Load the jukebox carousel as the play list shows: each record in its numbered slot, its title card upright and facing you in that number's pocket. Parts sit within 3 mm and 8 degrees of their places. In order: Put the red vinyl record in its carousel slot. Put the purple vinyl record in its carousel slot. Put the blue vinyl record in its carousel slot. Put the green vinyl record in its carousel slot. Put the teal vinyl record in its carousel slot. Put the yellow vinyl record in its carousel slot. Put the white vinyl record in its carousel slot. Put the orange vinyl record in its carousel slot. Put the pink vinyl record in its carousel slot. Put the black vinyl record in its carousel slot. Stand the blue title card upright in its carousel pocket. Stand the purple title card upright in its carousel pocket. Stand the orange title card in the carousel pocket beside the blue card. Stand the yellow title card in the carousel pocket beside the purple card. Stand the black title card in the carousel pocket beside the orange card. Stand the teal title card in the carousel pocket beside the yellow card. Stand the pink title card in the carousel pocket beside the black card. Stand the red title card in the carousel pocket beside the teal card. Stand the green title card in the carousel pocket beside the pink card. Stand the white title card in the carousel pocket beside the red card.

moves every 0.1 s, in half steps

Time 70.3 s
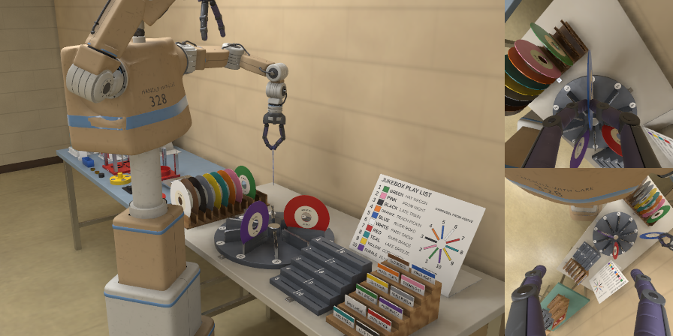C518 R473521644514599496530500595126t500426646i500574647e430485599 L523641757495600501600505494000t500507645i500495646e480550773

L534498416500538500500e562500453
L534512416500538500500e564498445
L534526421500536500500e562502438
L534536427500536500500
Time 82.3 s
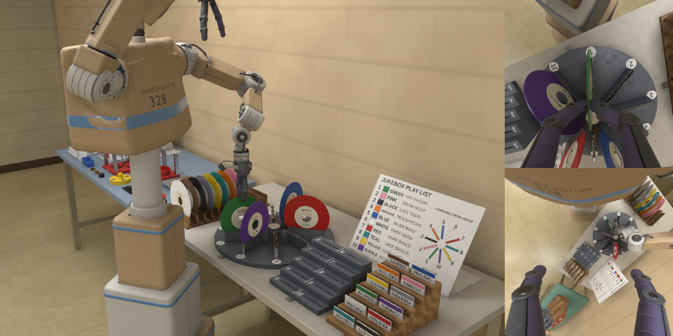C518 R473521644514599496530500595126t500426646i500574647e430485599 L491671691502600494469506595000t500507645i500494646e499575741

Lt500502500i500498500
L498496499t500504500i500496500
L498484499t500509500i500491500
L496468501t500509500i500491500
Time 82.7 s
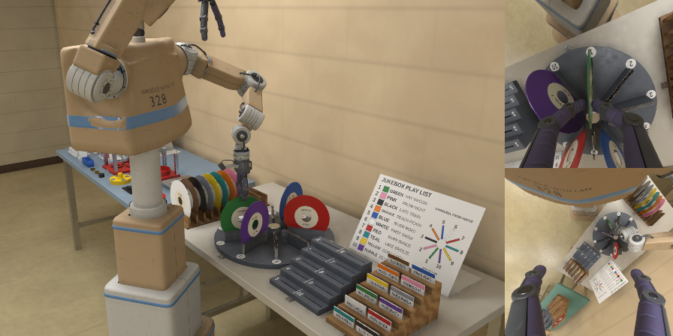C518 R473521644514599496530500595126t500426646i500574647e430485599 L491669691502600494469506595010t500514646i500487646e499575741

L494446504500506500500t500505500i500494500
L492430512500514500500
L489416526500526500500e507440532
L489410541502536501500e502426539
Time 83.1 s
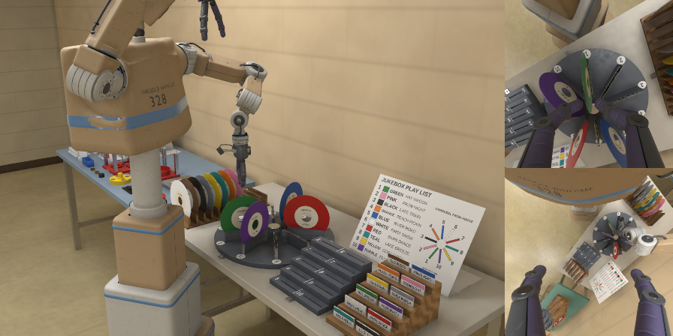C518 R473521643514599496530500595126t500426646i500574647e430485599 L490654695502600493482507598017t500517646i500483646e500567746

L492414550502540501500e492420550
L497422556502540501500e474438561
L501432561502540501500
L507442570502540501500
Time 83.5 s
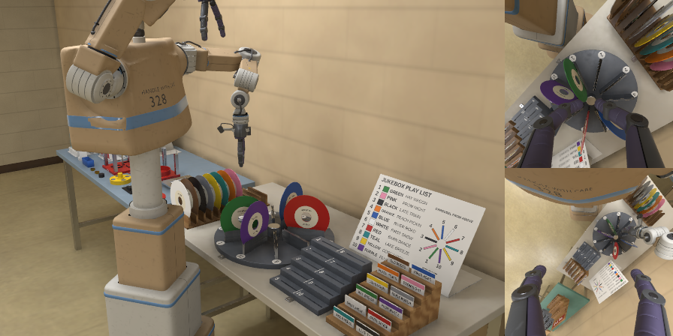C518 R473521644514599496530500595126t500426646i500574647e430485599 L490639707500600493511507599017t500517646i500483646e495553758

L511456577502542501500
L514470585502542501500
L516488594502540501500
L516504598502538501500
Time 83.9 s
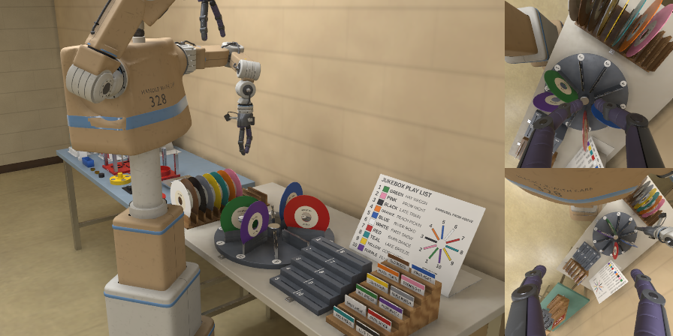C518 R473521644514599496530500595126t500426646i500574647e430485599 L494635726498600494539506592017t500517646i500483646e479549773

L511520602502540501500
L504530602501540498500
L494538603501542498500
L483538596503542499500
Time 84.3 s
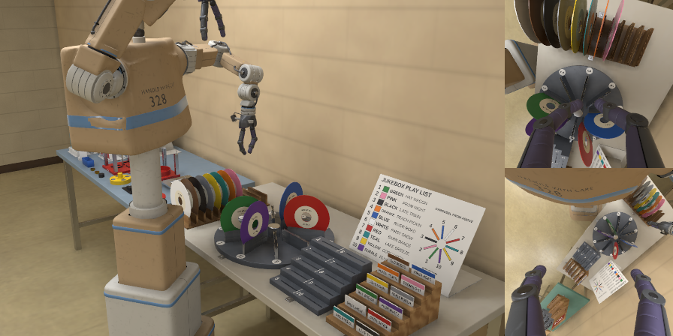C518 R473521644514599496530500595126t500426646i500574647e430485599 L495642747496600495563507577017t500517646i500483646e464548782

L473538590503542499500
L468536584501540496500
L467536582501540496500
L467538582503540499500
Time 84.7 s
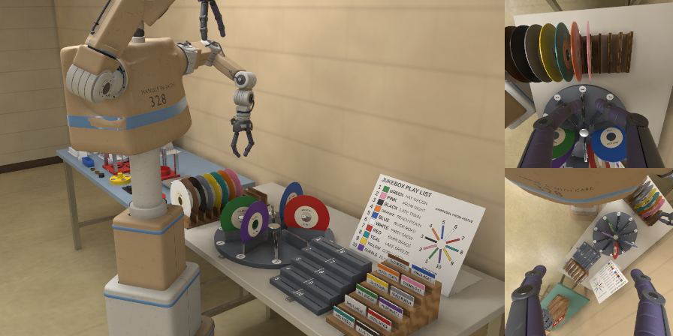C518 R473521644514599496530500595126t500426646i500574647e430485599 L489651765495600496583506556017t500517646i500483646e454547784

L469540582503540499500e482502505
Re503502505 L471542581501538498500e489506503
L478538567501532498500
L487530553501524498500
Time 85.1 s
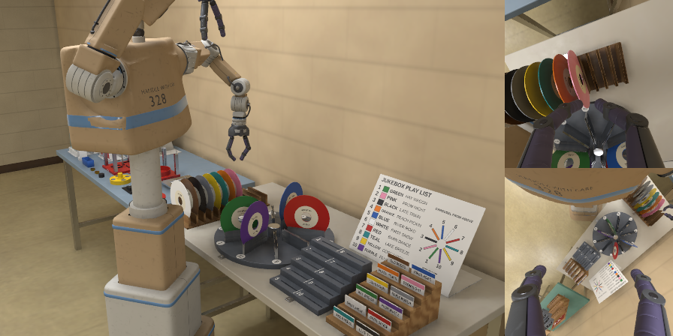C518 R473521644514599496530500595126t500426646i500574647e430485599 L484660781495600497594506534017t500517646i500483646e452547785

L491516527503514499500
hold
hold
hold
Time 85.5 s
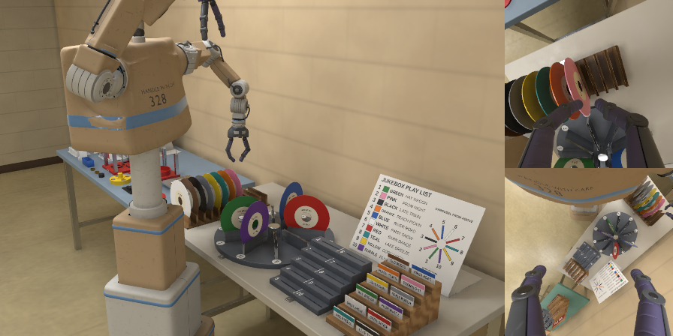C518 R473521643514599496530500595126t500426646i500574647e430485599 L484661783495600499595505530017t500517646i500483646e453547785

B500500501
B506495509
B516486524
B526477541
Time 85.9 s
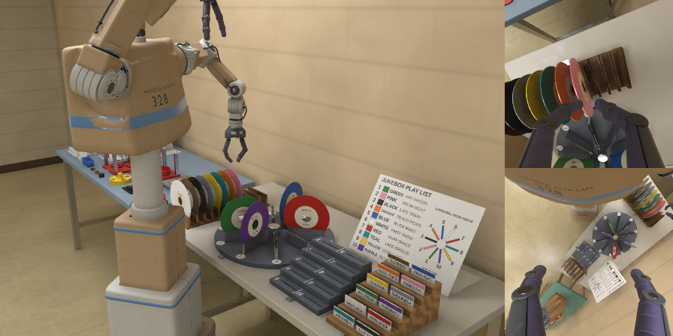C518 R475521643515599496526500597126t500426646i500574647e434485596 L480662783495600498594505534017t500517646i500483646e451547783

B535470555
B542465564
B543464565
B540465563
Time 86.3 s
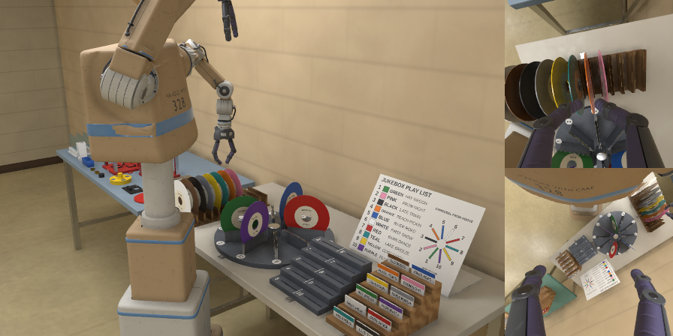C518 R488521634515599499508499600126t500426646i500574647e454484583 L468661773495600498586505551017t500517646i500483646e439547770

B535470554
B526478540
B514488522
hold
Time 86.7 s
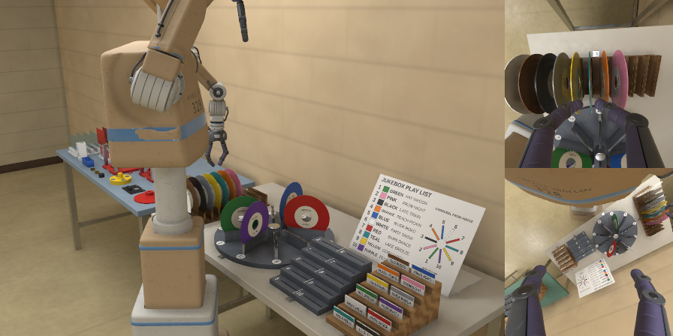C518 R496521632515599501498500600126t500426646i500574647e468485578 L462661768496600497581505559017t500517646i500483646e432547760

hold
hold
hold
hold
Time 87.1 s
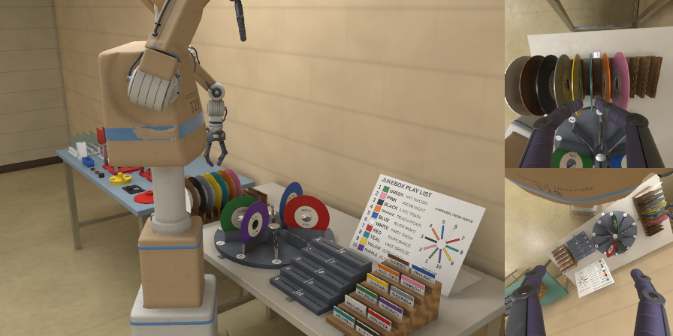C518 R495521633515599501498500600126t500426646i500574647e469485577 L461662769496600497581505559017t500517646i500483646e432547760

hold
hold
hold
hold
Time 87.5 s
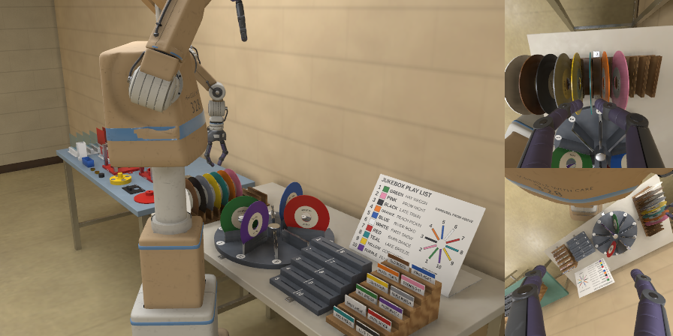C518 R495521633515599501498500600126t500426646i500574647e469485577 L461661769496600497581505559017t500517646i500483646e432547760

hold
L499510496
L501522496
L499526497
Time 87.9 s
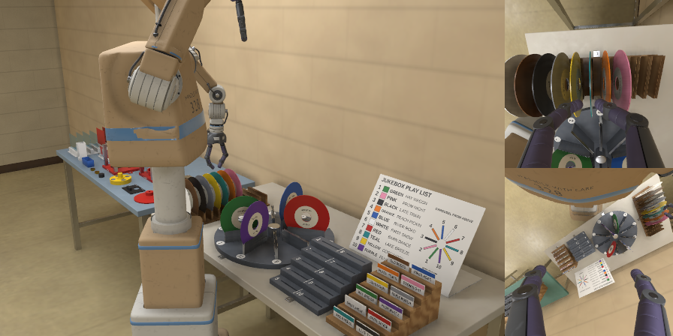C518 R495521632515599501498500600126t500426646i500574647e469485577 L462665769496600497581505559017t500517646i500483646e434548760

L499522497
L499510497
L497502497
hold
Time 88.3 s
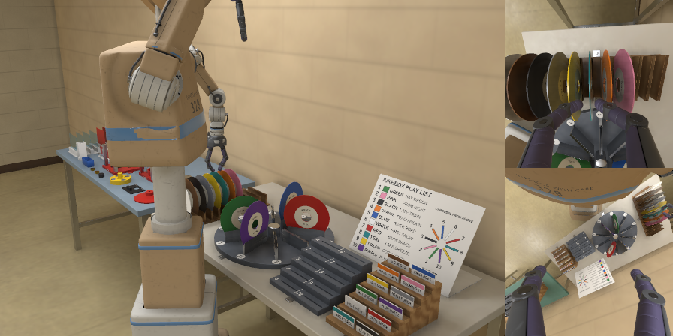C518 R495521633515599501498500600126t500426646i500574647e469485577 L462668768496600497581505559017t500517646i500483646e437550760

hold
L498510499t500496500i500505500
L498526499
L499528497t500496500
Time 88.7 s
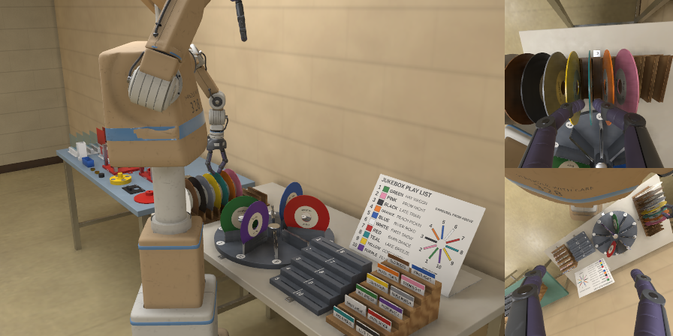C518 R495521632515599501498500600126t500426646i500574647e469485577 L462671769496600497581505559010t500514646i500487647e440551760

L499520497t500496500i500505500
L499510497t500496500i500505500
Lt500496500i500505500
Lt500496500i500505500
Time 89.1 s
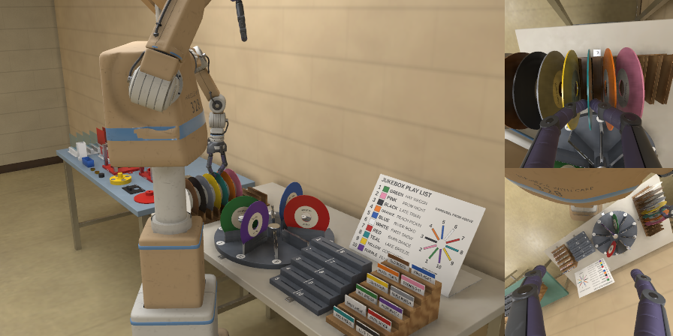C518 R495521633515599501498500600126t500426646i500574647e469485577 L462674768496600497581505559001t500509646i500492647e443553760

Lt500496500i500504500
Lt500498499i500505498
Lt500492496i500514493
Lt500487492i500522487
Lt500485492i500522487
L497494497t500485492i500523487
L497484497i500522488
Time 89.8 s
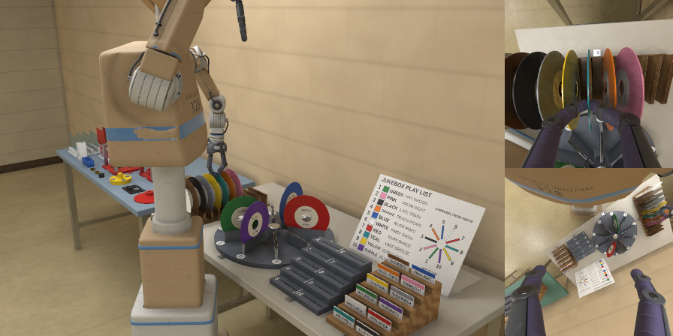C518 R495521633515599501498500600126t500426646i500574647e469485577 L462674768496600497581505559000t500507645i500494646e443552760

L499468497
L499446497
L500426494
L520426471
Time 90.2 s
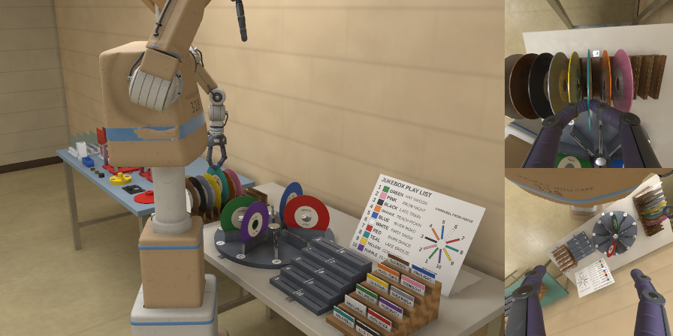C518 R495521633515599501498500600126t500426646i500574647e469485577 L462664768496600498581505559000t500507645i500494646e434548760

L541436444
L560448425
L567454417
L570462414
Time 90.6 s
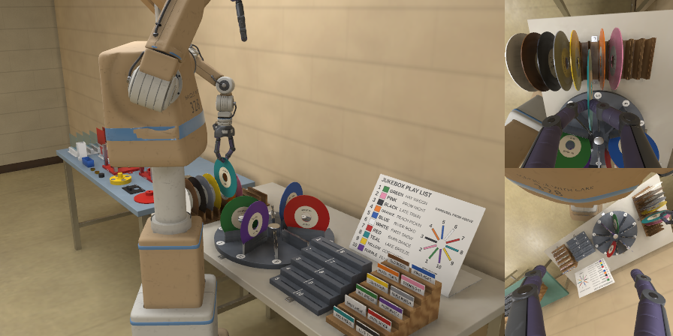C518 R495521632515599501498500600126t500426646i500574647e469485577 L473653755496600498581504559000t500507645i500494646e435547760

L572466410
L572472410
L569478411497500501500
L572482408
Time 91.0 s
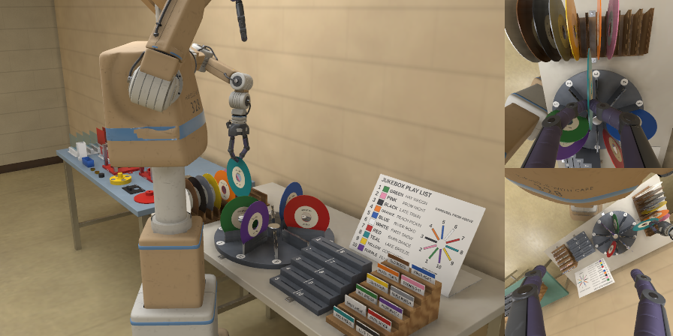C518 R495521633515599501498500600126t500426646i500574647e469485577 L488648737496600497581505559000t500507645i500494646e451550760

L574488408
L574496408
L572502410e608514453
L574508408e607510444
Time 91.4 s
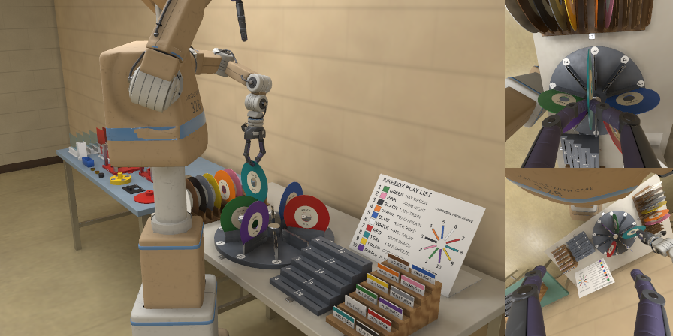C518 R495521633515599501498500600126t500426646i500574647e469484577 L504647718495600497581506559000t500507645i500494646e473554753

L573512410500500500500e599516436
L568516413e588522430
L570516409
L570514409
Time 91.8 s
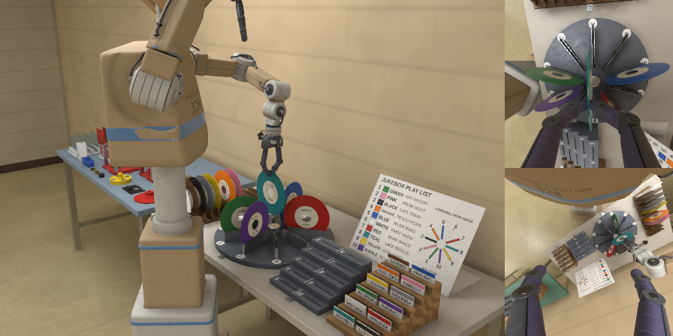C518 R495521632515599501498500600126t500426646i500574647e469485577 L519651700494600497581506559000t500507645i500494646e492558738

L568512409498500499500
L568514407
L565520410
L551520428
